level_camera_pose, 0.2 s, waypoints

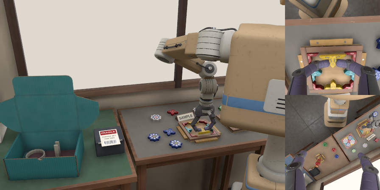R 660 221 1064, 0 100 0, -93 0 37, 126, tips 0 -74 146, 0 74 147. L 291 704 1088, 0 100 0, -97 0 -25, 12, tips 0 15 130, 0 -14 130. Base. Camera 732, 0 43 90, 100 -1 0
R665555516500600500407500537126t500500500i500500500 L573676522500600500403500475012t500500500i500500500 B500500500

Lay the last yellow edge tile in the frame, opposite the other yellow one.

L573676523502600492403500477000t500496498i500507497
